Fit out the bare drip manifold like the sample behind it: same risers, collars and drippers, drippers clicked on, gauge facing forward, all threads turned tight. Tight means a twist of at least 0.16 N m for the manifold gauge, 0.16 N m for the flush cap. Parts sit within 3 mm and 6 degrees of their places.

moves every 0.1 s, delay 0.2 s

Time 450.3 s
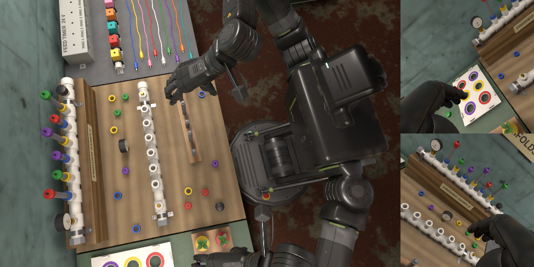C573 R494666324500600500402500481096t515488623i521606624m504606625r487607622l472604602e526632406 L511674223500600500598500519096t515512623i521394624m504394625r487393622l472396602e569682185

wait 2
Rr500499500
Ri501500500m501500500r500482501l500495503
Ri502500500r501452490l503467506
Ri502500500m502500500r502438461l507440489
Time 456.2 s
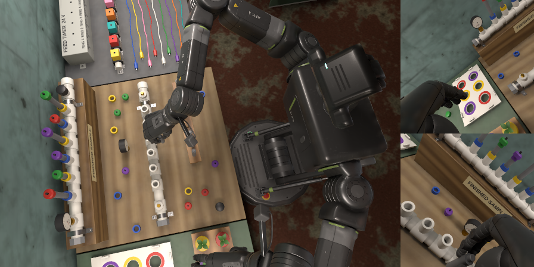C573 R465712305501600500404501473007t515534624i524556626m506558625r490541557l478541552e505655393 L511674223500600500598500519096t515512623i521394624m504394625r487393622l472396602e569682185

hold
R499501500
hold
hold
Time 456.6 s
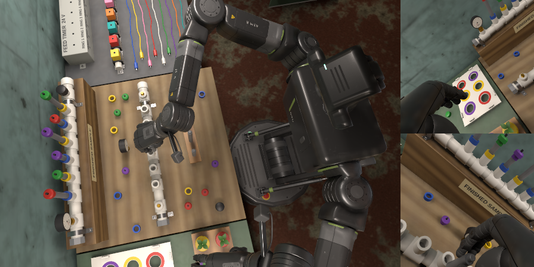C573 R459715300500600500402500481007t515534624i524555625m506558624r490542556l478542551e503656382 L511674223500600500598500519096t515512623i521394624m504394625r487393622l472396602e568682185

hold
hold
R500499501
R498499500
R496500499
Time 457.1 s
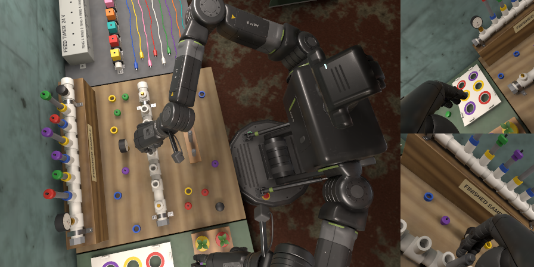C573 R459715300500600500402500481007t515534624i524555625m506558624r490542556l478542551e502656382 L511674223500600500598500519096t515512623i521394624m504394625r487393622l472396602e568682185

R495500498
R495500497t502511497m499495498r500501500
R495499497
R496500498
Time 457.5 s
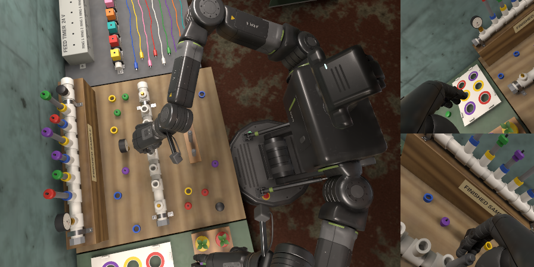C573 R457715299500600500402500481007t515534624i524555625m506558624r490542556l478542551e502657381 L511674223500600500598500519096t515512623i521394624m504394625r487393622l472396602e568682185

R498502500
R500504501
R501506501
R501506501
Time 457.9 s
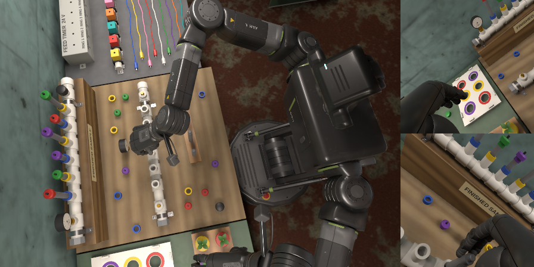C573 R456716298500600500402500481007t515535624i524555625m506558625r490543556l478542551e502658380 L511674223500600500598500519096t515512623i521394624m504394625r487393622l472396602e568682185

R501506501
R501505501
R501505501
R501505501
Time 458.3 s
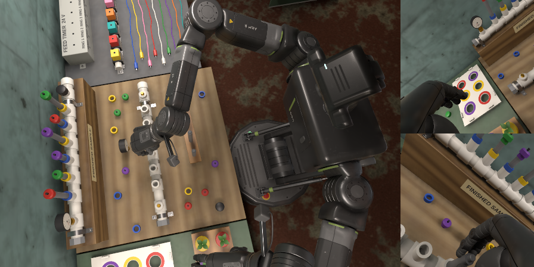C573 R456718298500600500402500481007t515535624i524555625m506558625r490543556l478542551e501659379 L511674223500600500598500519096t515512623i521394624m504394625r487393622l472396602e568682185

R501506501
R501506501
R501504502
R501502502
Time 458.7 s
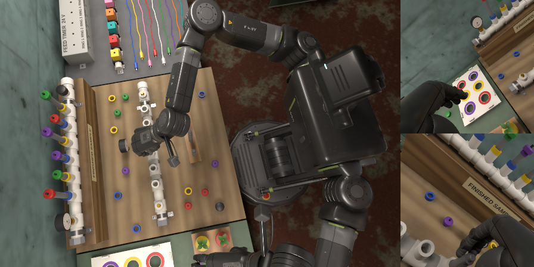C573 R456721298500600500402500481007t515535624i524555625m506558625r490543556l478542551e501660379 L511674223500600500598500519096t515512623i521394624m504394625r487393622l472396602e568682185

hold
hold
hold
R501499501t501507498i499496499m500497499
